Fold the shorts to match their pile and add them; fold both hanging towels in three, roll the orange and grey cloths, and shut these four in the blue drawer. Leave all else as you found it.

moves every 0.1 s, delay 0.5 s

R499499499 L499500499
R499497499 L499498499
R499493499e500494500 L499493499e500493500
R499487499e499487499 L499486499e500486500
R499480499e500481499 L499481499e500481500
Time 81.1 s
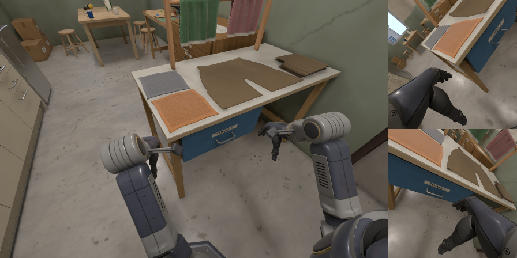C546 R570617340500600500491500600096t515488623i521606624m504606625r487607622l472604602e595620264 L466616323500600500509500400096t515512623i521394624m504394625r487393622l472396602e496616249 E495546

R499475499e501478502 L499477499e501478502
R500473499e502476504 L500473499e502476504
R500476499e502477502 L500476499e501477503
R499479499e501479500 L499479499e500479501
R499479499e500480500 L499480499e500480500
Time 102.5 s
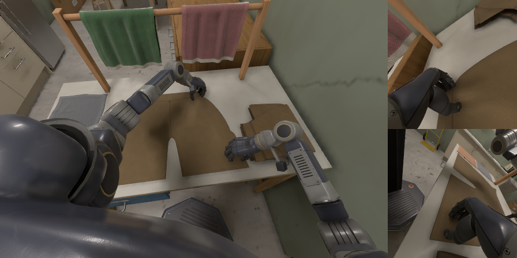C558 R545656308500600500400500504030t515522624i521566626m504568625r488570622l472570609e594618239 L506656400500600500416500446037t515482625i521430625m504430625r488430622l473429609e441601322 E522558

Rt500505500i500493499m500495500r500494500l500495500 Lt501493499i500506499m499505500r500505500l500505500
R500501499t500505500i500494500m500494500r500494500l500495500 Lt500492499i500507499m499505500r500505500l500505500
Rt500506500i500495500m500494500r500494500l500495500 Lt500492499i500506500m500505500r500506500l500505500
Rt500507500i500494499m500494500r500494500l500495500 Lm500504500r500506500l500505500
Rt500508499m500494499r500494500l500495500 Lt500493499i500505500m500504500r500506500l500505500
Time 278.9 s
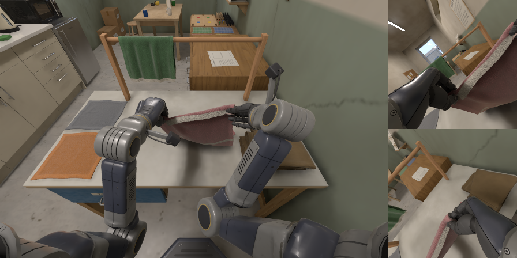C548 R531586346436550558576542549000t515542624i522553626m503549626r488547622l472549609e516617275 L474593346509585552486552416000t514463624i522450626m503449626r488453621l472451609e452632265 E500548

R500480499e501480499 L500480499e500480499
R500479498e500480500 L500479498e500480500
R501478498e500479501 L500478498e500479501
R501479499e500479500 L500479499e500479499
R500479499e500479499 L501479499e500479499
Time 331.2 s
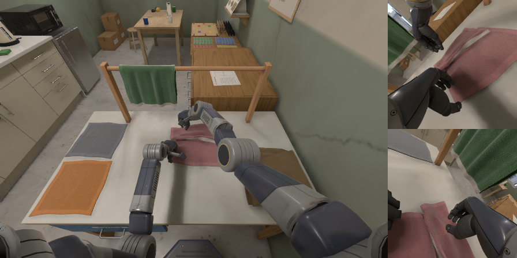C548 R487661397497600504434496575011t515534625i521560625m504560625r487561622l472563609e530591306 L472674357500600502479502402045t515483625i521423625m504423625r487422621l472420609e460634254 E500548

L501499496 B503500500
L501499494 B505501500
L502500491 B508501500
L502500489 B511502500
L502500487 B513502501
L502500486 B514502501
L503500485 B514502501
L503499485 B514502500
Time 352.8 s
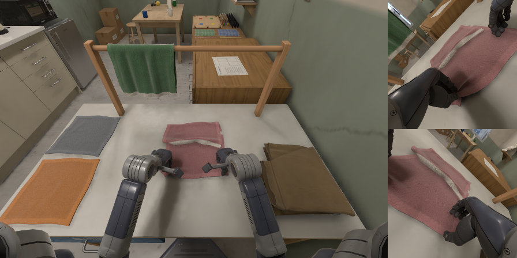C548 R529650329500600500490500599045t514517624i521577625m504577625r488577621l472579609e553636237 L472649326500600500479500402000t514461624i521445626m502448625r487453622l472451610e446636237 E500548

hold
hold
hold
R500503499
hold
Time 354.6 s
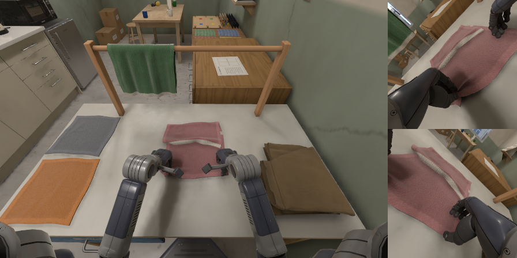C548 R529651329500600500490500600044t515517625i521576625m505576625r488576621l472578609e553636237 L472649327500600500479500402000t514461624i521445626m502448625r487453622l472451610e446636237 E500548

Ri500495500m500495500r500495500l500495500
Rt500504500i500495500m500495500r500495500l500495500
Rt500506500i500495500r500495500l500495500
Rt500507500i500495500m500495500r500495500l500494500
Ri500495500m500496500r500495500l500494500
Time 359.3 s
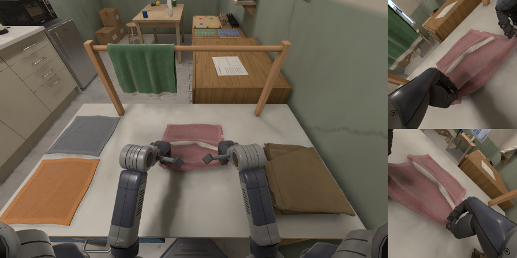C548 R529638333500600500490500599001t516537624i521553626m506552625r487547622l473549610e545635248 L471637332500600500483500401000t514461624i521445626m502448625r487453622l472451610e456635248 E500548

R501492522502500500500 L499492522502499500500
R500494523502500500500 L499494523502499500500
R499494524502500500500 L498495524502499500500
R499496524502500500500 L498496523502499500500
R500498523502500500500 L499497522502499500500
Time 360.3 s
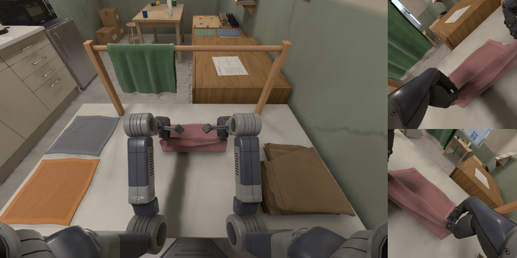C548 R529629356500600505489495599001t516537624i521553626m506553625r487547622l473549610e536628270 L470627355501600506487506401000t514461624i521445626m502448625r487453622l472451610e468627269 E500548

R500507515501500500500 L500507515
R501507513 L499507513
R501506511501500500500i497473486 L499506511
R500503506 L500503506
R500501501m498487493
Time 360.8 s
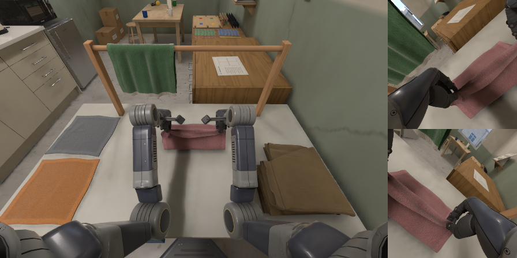C548 R529631368499600507489493599001t516537624i521553626m506553625r487547622l473549610e535625275 L470630367501600508488508401000t514461624i521445626m502448625r487453622l472451610e470624274 E500548

hold
hold
Rt506542475i497472486m504488494
hold
R500500501501500500500 L499501501501499500500
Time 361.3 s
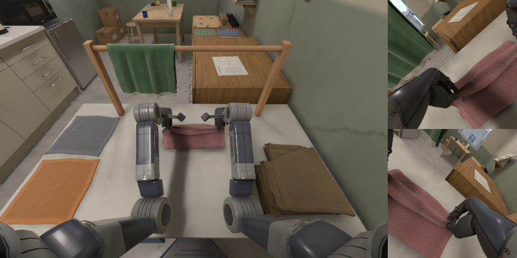C548 R529634373499600508489492599001t516537624i522553626m506553625r487547622l473549610e535624277 L470632372501600508489508401000t514461624i521445626m502448625r487453622l472451610e470623276 E500548

R500502503502500500500 L499503504502499499500
R500504506503501500500 L500506507503499499500
R500505508504501501500 L500507509504499500500
R500506508505501501500 L500509509505499500500
R501508508505501501500 L499510509505499499500
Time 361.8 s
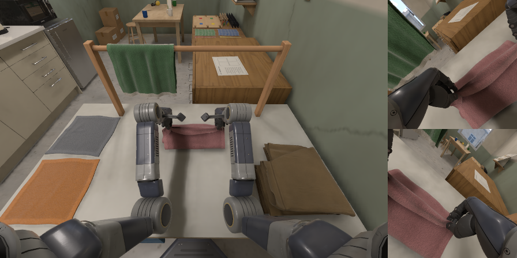C548 R529634373499600508489492599000t517538624i522554627m506552625r487547622l473549610e535624277 L470632372501600508489508401000t514461624i521445626m502448625r487453622l472451610e470623276 E500548

R500510508505501500500 L499511509505499499500
R500511508505501500500 L499512509505499500500
R500511507505500501500 L499513508506500500500
R501511506506500501500 L499512507506500500500
R501511505505500500500 L499511506505500500500
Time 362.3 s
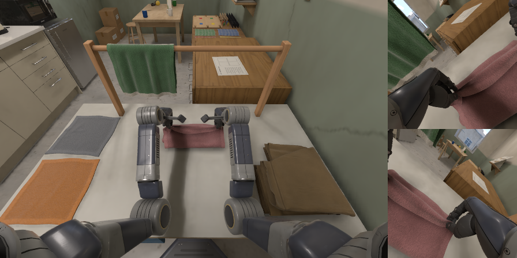C548 R528637378499599515491485598000t517538624i522554627m507551625r487547622l473549610e536625275 L470636377502599515491515402000t514461624i521445626m502448625r487453622l472451610e469624274 E500548

R500510504504500500500 L499510504504500500500
R500508503503500500500 L499507502503500499500
hold
L500500500
hold
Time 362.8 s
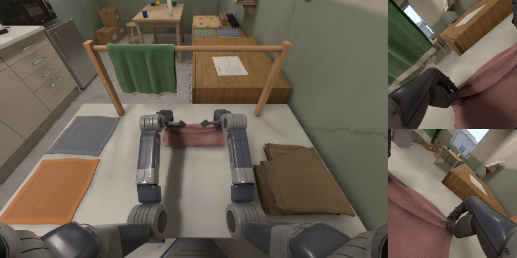C548 R529643382498597524492476597000t517538624i522554627m507552625r487547622l473549610e537627272 L470643382502597524492524403000t514461624i521445626m502448625r487453622l472451610e467626272 E500548

hold
hold
Rt504542476 Lm503512494
Rt502530485i498482492m498494496r499507501l498506501 Lt505470484i499517492m502504497r499493501l498494501
Rt499502497i499506499m498513500r499518502l497522502 Lt502499497i500493499m502487500r499482502l497482502
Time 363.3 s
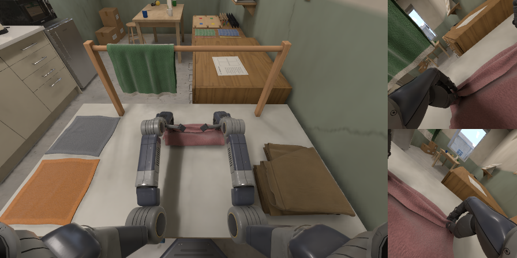C548 R528646384498596527492473596000t517538624i522554627m507552625r487547622l473549610e538628271 L470646384503596527492528404000t514461624i521445626m502448625r487453622l472451610e466627271 E500548

Rt498477501i499524499m499528501r500532500l499530501 Lt500524501i499480500m500472501r499468501l500470500
Rt497471501i499525499m498524500r500524499l502529499 Lt499530501i499475499m501475500r500476500l501475499
Rt498470501i499525498m498519499r501514498 Lt499530501i498476499m501480500r502486499
Rt499487500i499510499r501508499l502508498 Lt500513499i499489499m501493499r501492499l502491498
Rt500497500m500504500 Lt500506499
Rt500502500 Li500501500
Ri500499500 Ll500499500
hold
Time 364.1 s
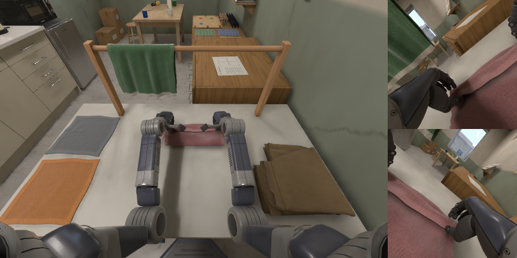C548 R529646384498596527492473596043t515518625i522576626m505577626r487576622l472580611e538628271 L470646384503596527492528404043t515481625i522424626m503422626r486424623l471422610e466627271 E500548

hold
L501498496t500501501
R499499498 L503496493
R498499497 L505495491500500501500t500500501
R497499497501500500500 L506496492
R497500498 L508497493t500499500
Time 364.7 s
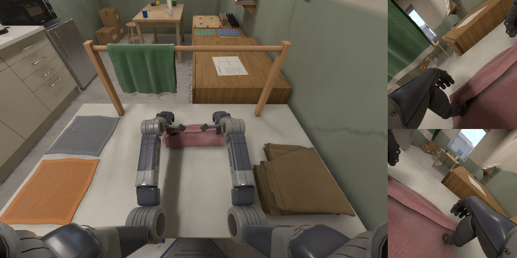C548 R529646384498596527492473596056t515512624i521582625m504582625r488582622l473585609e538628271 L470646384503596527492528404057t515490624i521418625m504418625r487418622l472416609e466627271 E500548

R496500498 L509500494t500498500
R495501499 L510504496
R495502499 L511507497501500500500
R496502500501500501500 L508506499
R496501501502500501500 L505503501502500500500
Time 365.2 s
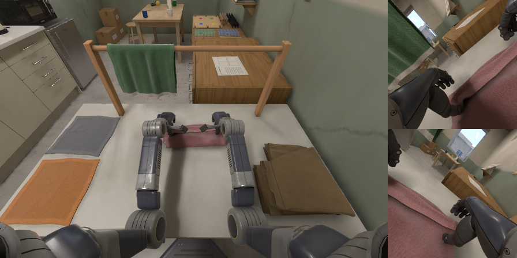C548 R527646383498596528492472596055t515512624i521582625m504582625r488582622l473585609e538628270 L473644380502596527492527404057t515490625i521418625m504418625r487418622l472416609e466628268 E500548

R497500503503500500500 L503501504503500500500
R498500505503500500500 L502501507504500500500
R499500507503500500500e495498503 L501500510504500499500
R500499509503500500500t501500500 L500500511503500499500t501500499
R500499510504500500500 L499499512503500500500
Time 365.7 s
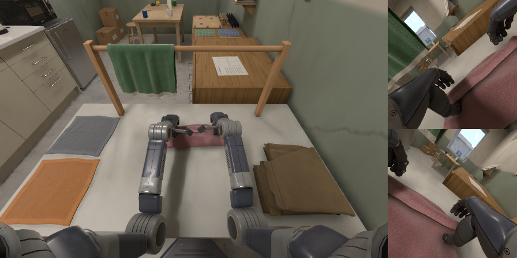C548 R525647384497596529492470595055t515512624i521582625m504582625r488582622l473585609e537628270 L477647380502596529492529405055t514488625i521418625m504418625r487418622l472416609e467629266 E500548

R502499511 L498500512503500500500t502500499
R502499510503500501500 L497499512503500500500t501500500
R502499509t500501500 L497499511503500500500
L498499506
Lt500499501
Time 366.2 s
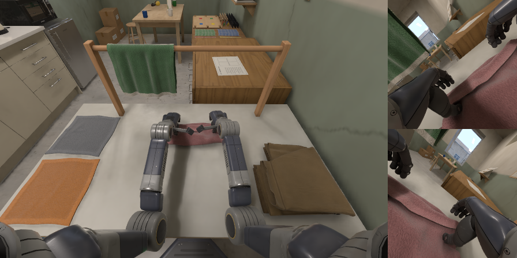C548 R525646388497594535492465593056t515511624i521582625m504582625r488582622l473585609e536628271 L478647385503594534492534406056t515489624i521418625m504418625r487418622l472416609e467628269 E500548

R500500499 L500500499
hold
Lt500499500
hold
R500500500
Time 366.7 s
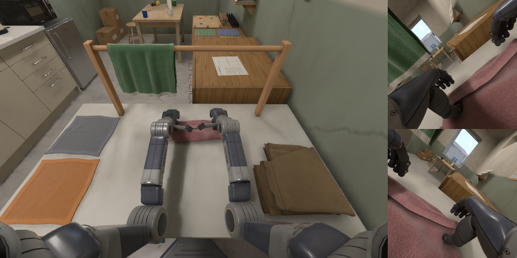C548 R525646392496593537492463592055t515512624i521582625m504582625r488582622l473585609e536626274 L477646390503593538492538408056t516489625i521418625m504418625r487418622l472416609e467627271 E500548

hold
R500500500 Lt499499500
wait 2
R500497498t500505500i500496500m500496500r500496500l500496500 L499497499499500500500t500496500i500504500m500504500r500504499l500505500
R500494496499500499500t500512500i500488500m500488500r500488500l500488500 L499494497t500488500i500512500m500512500r500512499l500513500
R501492495498499499500t500512500m500488500r500488500 L499492496499501500500i500512500r500512500
R501491495t500511500i500488500m500488500r500488500l500489500 L500492494498501500500t500489500i500512500m500512500r500512500l500512500
R501492494498499500500t500510500i500489500m500488500r500488500l500489500 L499491494497501500500t500490500i500512500m500512500r500512500l500512500
R500493493497498499500t500509500i501489500m500488500r500488500l500489500 L499492493497501500500t500490500i500512500m500512500r500512500l500512500
R501494493497498499500t500510500i501490500m500494500r500494500 L499495492497501500500t500489500i500508500m500507500r500505500l500505500
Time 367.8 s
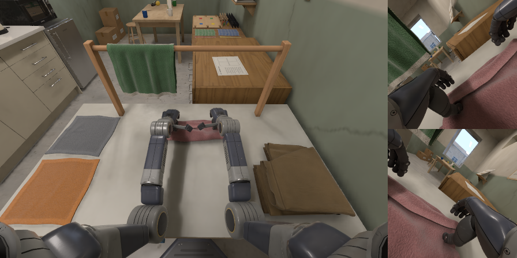C548 R525645392497593536492464593047t515516624i521578625m504578625r488578622l473580609e536626273 L476645390503593536492537407047t515484625i521422625m504422625r487422621l472421609e467626271 E500548

R501496493497498500500t500503500i500495500m500495500r500495500l500494500 L499497492496501500500t500496500i500505500m500505500r500505500l500504500
R500498492496498500500t500504500i500497500 L500498492496501500500t500496500i500503500m500503500
R500499493495499499500t500503499m500498499 L500499491496500500500t500494498i500504499m500503499
R500500493495499499500t501512496i500494498m500496498 L500500491495500501500t500498500i500501500m500501500e505498501
R500500493496499499500t500503499i500498499m500499499 L499500491495501501500
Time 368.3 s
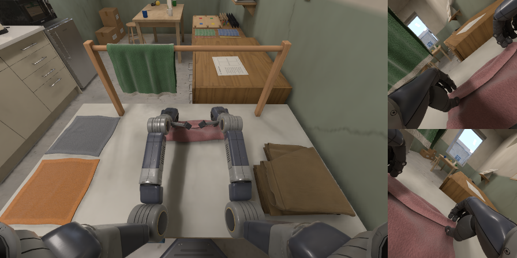C548 R526642388497595532489468594011t515533625i521559625m504560626r488560622l473562609e536626274 L476642386503595531490531405010t515466625i521441625m504440625r487440622l472439609e467626272 E500548

R500501494497499499500t500508498i499496499m500497500 L500500492496501500500
R500501495497499500500t501511496i499494498m500497499 L500501493497500500500
R500500497498499500500t501513495m500496499
Rt499494502i500503501m500502501
Rt500492503
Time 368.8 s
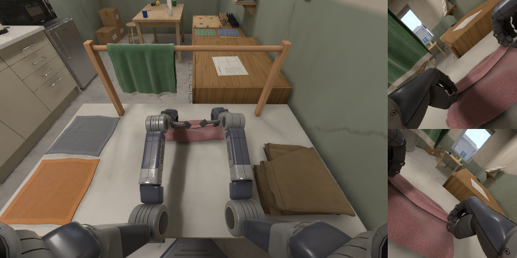C548 R526642385497597524486476596000t516541622i521554624m504556624r488558622l472559609e536626275 L476642382503597523488524403004t515463624i521443625m504443625r487443622l472441609e469626272 E500548

hold
R500500499 L500500499
R500504499 L500503499
R500508499 L500507499500501500500
R500510499 L499510499
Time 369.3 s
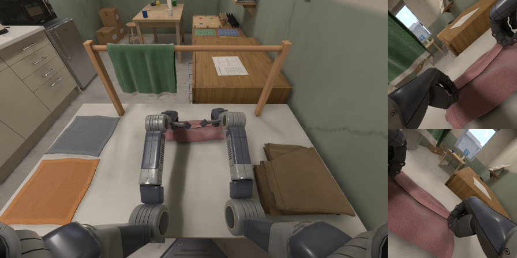C548 R526642384497598521485478596000t515540623i521556625m504555625r488558622l472559609e536625275 L476642380503598521488521403005t515464625i521443626m504443625r487443622l472441609e469626272 E500548

R500511499499500501500 L499512498
R499511499 L500511498
R500509499 L500509499
L500505499
R500502499
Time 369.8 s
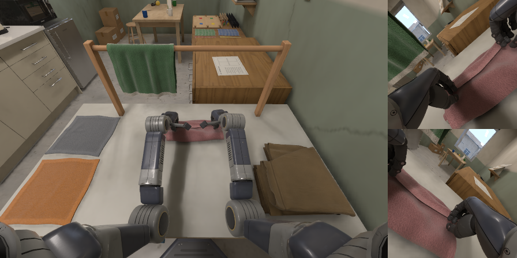C548 R526645384497598521485479596004t515537624i521557625m504556625r488558622l472559609e536626274 L476645380503598521488521403005t515464625i521443626m504443625r487443622l472441609e468626271 E500548

hold
hold
Lt500501500
hold
R500501499 L500503499
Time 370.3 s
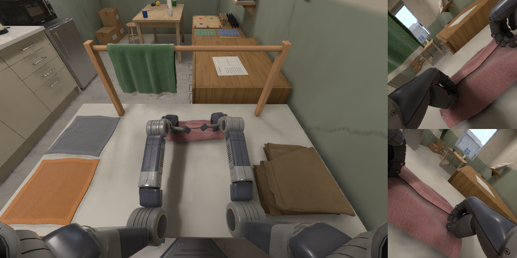C548 R526649384496598520485479597004t515537624i521557625m504556625r488558622l472559609e537626274 L476649380503598521488521403005t515463624i521443626m504443625r487443622l472441609e467627270 E500548

hold
R500502499
Rt499499500
L500503500
hold
Rt500498501 L500503499t500502500
R500502500
Rm499501500
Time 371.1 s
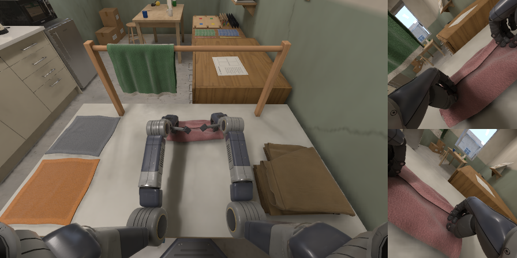C548 R526649384497598520485479597004t515537624i521557625m504557625r488558622l472559609e537627274 L476649380503598521488521403004t515463624i521443626m504443625r487443622l472441609e467627270 E500548

hold
Lt501502501
Li500492500m500491500r500492500l500492500
Rm501500500 Lm500491499r501490500l500483501
Li500483502m500488501r501485503l500483501
Li500481502m500482504r501482503l502483499
Li500481502m500482504r500482502l501483497
Rt500498500 Li501481500m500481503r499481501l500484496
Li501481498m500481501r499481499l498484496
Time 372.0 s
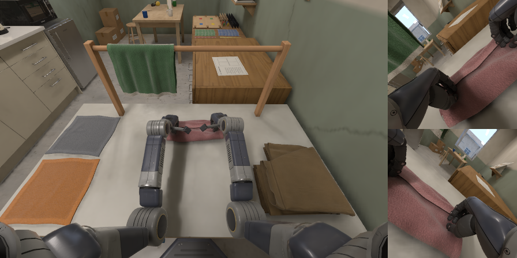C548 R526649384497598520485479597005t515537624i521557625m504557625r488558622l472559609e537626274 L476649380503598521488521403010t515463624i521438625m504437625r487437622l472434610e467627270 E500548

Li501481497m500481500r499481498l497485494
Li501481495m500480498r499481496l497486493
Rt500498501 Li501482494m500480496r499481495l497486492
Li501486494m500481495r499482493l497489493
Rm499500500 Li501487494m500481493r499482492l498492495
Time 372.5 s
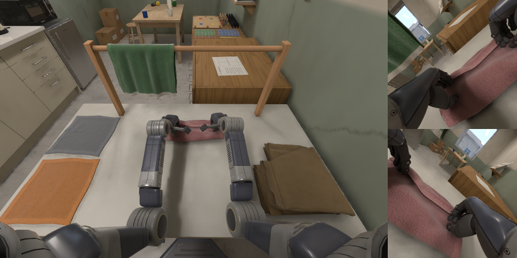C548 R526649384497598520485479597005t515537624i521557625m504557625r488558622l472559609e537626274 L476649380503598521488521403038t515463624i521409627m504411630r487409625l472407607e467627270 E500548

Li501491495m500483492r499487493
Rt500497501
Li501492495
Ri500508500m501510500r500509499l501511500
Rm501509499r501510500l500517501
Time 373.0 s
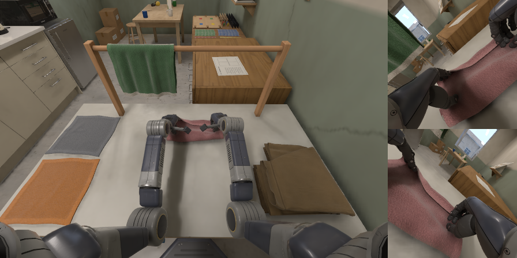C548 R526649384497598520485479597005t515537624i521557625m504557625r488558622l472559609e537626274 L476649380503598521488521403066t515463624i523385620m504380624r486380617l468387596e467627270 E500548

Ri500519503m501514503r501518504l501517501 Li500499499
Ri500519502m500518504r500518503l502517499
Ri501519502m500518504r499518502l501516497
Ri501519499m500519502r499519500l499516496
Ri501519498m500519500r499519499l497515495
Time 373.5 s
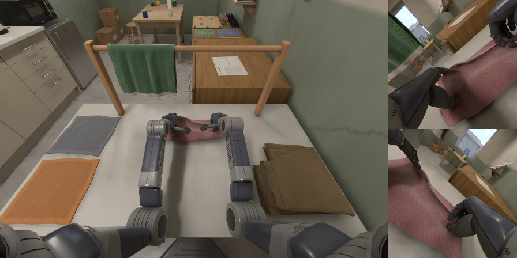C548 R526649384497598520485479597010t515537625i521562625m504563625r488564621l473568610e537626274 L476649380503598521488521403077t515463624i524374613m504369618r485373612l467385595e467627270 E500548

Ri501519497m500519500r499519497l497515494
Ri501519495m500520498r499519496l496514493
Ri501518494m500519497r499518494l496514492
Ri501516493m500519495r499518493l497512492
Ri501515492m500519493r499517492
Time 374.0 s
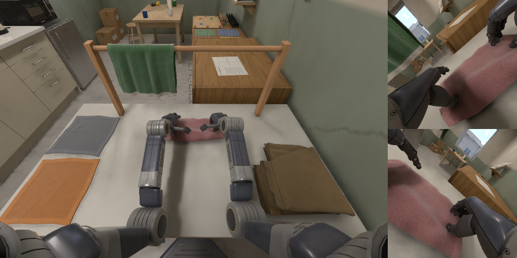C548 R526649384497598520485479597039t515537625i522591627m504589629r487593625l473594607e537626274 L476649380503598521488521403077t515464624i524374613m504369618r485373612l467385595e467627270 E500548

Ri501512492m500517492r499512494
R501502497m500512494 L500504498
R503502493 L502504493
R504502488i500501500 L504503488
R505501484 L505503485t501503501
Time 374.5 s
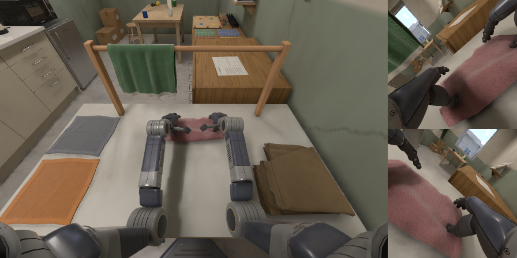C548 R526649384496598520485479597068t515536625i523618618m504620624r486621616l467614595e537626275 L476649380503598521488521403077t515464624i524374613m504369618r485373612l467385595e467627271 E500548

R505501482 L506502483
R506501481i500501500 L506502482
R506502480 L507502481
R506502479 L507502480
R507501478 L507503479
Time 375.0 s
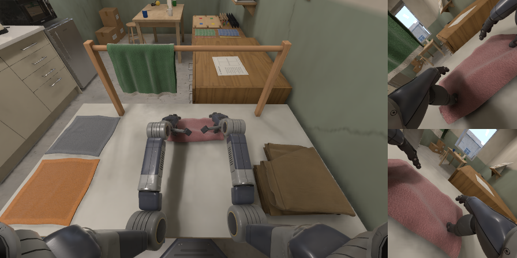C548 R527649380497598520485479597075t515539624i524626613m504632618r485627613l467615595e538628270 L477649376503598521488521403074t515460623i524374613m504369618r485373612l467385595e467629267 E500548

R507501477 L507502478
R507502477i500501499 L508502477
R508502476 L508502477
R508501476i500501499 L508502477
R508501476 L509503476
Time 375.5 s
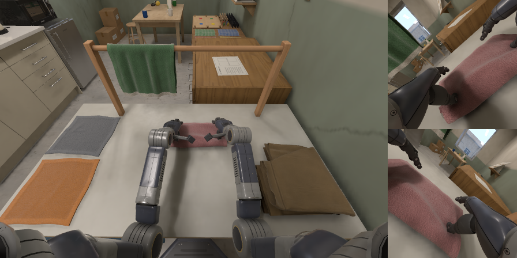C548 R531649369497598521485479597075t515538624i524626614m504632618r485627613l467615595e541632262 L481649366503598521488522403073t515459623i524374613m504369618r485373612l467385595e464632259 E500548

R508502475 L508503476
R507502475 L508502476
R507501476 L508502477
R507501476 L508502477
R508502477 L508502478
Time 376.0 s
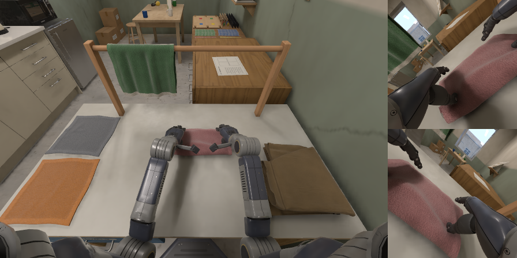C548 R535649358497598521485479597074t515539624i524623615m504632618r485627613l467615595e546635251 L484649356503598521488522403073t515459623i524374613m504369618r485373612l467385595e459634250 E500548

R507502477 L508502478
R507501478 L507503479
R506501480 L507502480
R506501481 L506502481
R506501482 L506502482
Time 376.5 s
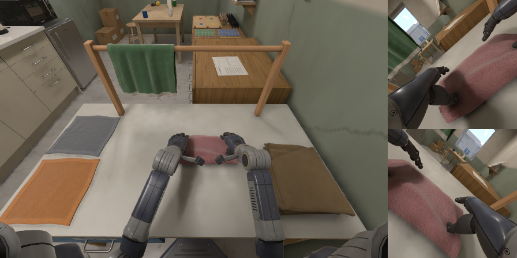C548 R539650345496598521485479597073t515539624i523623615m504632618r485627613l467615595e551636239 L489649343503598521488521403073t515459623i524374613m504369618r485373612l467385595e452636243 E500548

R505501483 L506502484
R505501485 L505502485
R504501488 L504502488
R502501493 L502502493
hold
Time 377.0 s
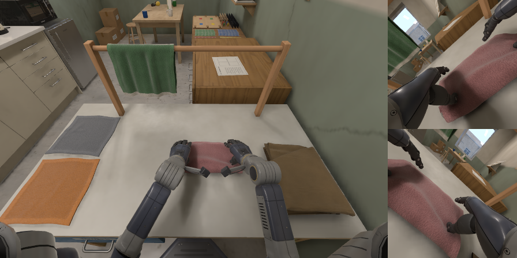C548 R542650336497598521485479597073t515539624i523623615m504632618r485627613l467615595e556635229 L492649335503598521488521403073t515459623i524374613m504369618r485373612l467385595e446636239 E500548

hold
R500492499 L500493498
R500482498 L499483498
R500476499 L498477498
R500477499t500499500 L498477499
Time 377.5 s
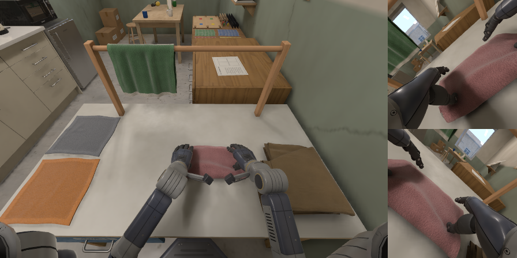C548 R543650331497598520485479597073t515539624i523623615m504632618r485627613l467615595e558634224 L493649331503598521488521403073t515459623i524374613m504369618r485373612l467385595e444636238 E500548

R499486499 L499486499
hold
L500499499
hold
Rt500479501i498489506m500475507r502475509l504490507 Lt499520502i498524511m500525507r502525509l504509507
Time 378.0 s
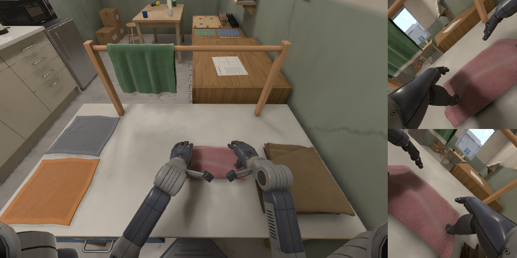C548 R543641331496598520485479597078t515534625i523623615m504632618r485627613l467615595e555635229 L493641330503598521488521403078t515464625i524374613m504369618r485373612l467385595e447636240 E500548

R500499500500502502500t500474499i497471510m500463507r502467509l505481512 L499499500500497498500t500526500i497538512m500537507r502533509l505519512
R501499500500505505500i498473509m500467505 L499499500500495496500r502528507
R501499500500507506500r501485501 L499499500500494494500t500513498i499521503r501516501
R500499500500508506500t500499499i500487500m500489500r500488500l501493503 L499499499500493493500t500504499i500514501m500511500r500513500l501509504
R500498500500508507500t500503500i500488500m500488500r500488500l500491503 L498499500500492493500t500499499i500513500m500512500r500512500l500511503
R500498500500509507500t500507500i500489500m500488500r500488500l500491502 L498498501500491493500t500494500i500511500m500512500r500512500l500511502
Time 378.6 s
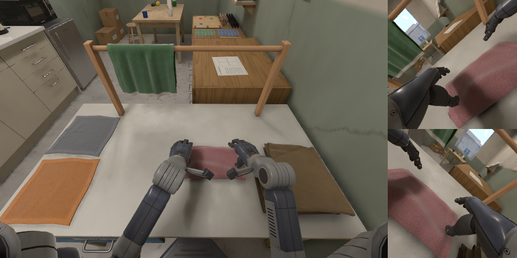C548 R543640331496598520486479597076t515520626i522612622m504611625r487607621l470606601e555635229 L492640330504598521490521403072t515479626i522394623m504390625r487393620l470393601e448636240 E500548

R500497501500509508500t500510500i500488500m500488500r500488500l500489501 L498497502500491492500t500491500i500505500m500512500r500512500l500512500
R500496502500509508500i500488500m500488500r500489500l500487500 L498497502500491492500t500490500i500505500m500512500r500511500l500511500
R501496503500510508500t500502500i500497500m500498500r500496500l500493500 L496496502500490492500t500492499i500506499m500503499r500507500l500508500
R500496503500510509500t501517497i500491499m500495499r500496500l500494500 L496495503500490491500t499500500i500503500m500503500r500502500l500503500
R500495503500511509500t500501500i500498500m500499500l500497500 L496495504500489491500t500496499i500503499m500502499r500501500l500501500
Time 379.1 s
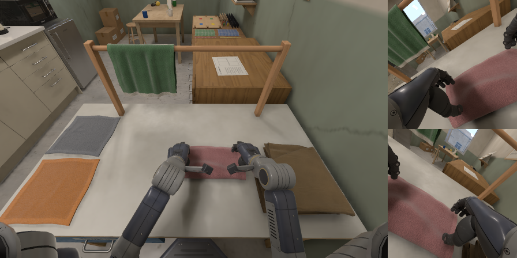C548 R543639331487597521504479598057t515513624i521584625m504585625r487584622l472589609e556635228 L492639331513597522506521402054t515488624i521423625m504415625r487417621l472414609e447636240 E500548

R500494504500511509500t501515497i500489498m500493499r500498500 L496494504500489491500t501483496i500509498m500508499
R500493505500511510500t499493501i500501500m500498500 L495493505500489490500t500498500i500501500m500501500
R500492506499512510500 L495493506500489490500t501490498i500504500m500503500
R500491506499512510500i500504501 L495492507499489490500t499509502i500494501m500499501
R500491507500512510500 L494491507499488490500
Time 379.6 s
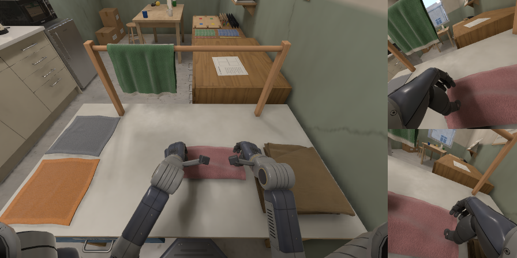C548 R543637333475594525525482595030t516528623i521572625m504575625r487573622l472576609e555635229 L491637333524594525527518406038t515480624i521429625m504425625r487427621l472424609e448636240 E500548

R500491508500512511500 L494491508500488489500i500495501
R499490508500513511500 L494490508500488489500
R499489508500513511500 L493489509500487489500
R499488509499512511500 L493489509500487489500
R499487510499512511500 L493488510500488489500e516498508
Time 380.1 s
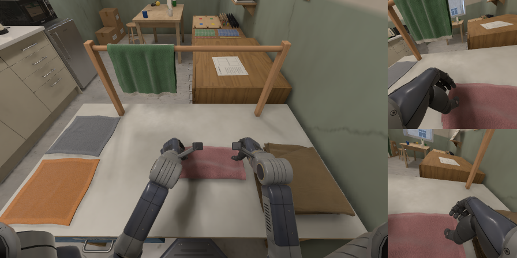C548 R543633337464588531548490587036t514522624i521572625m504573625r487573622l472575609e553635234 L489633337536588530550510414031t515475624i521430625m504428625r488427621l472425609e451636242 E500548

R499487511500513511500 L492487511500488490500
R499487511500513510500 L493487511500487490500
R499487511500513510500 L492487511500487489500
R499487511500513511500 L492487511500487489500
R499486511500513511500 L492487512499487489500
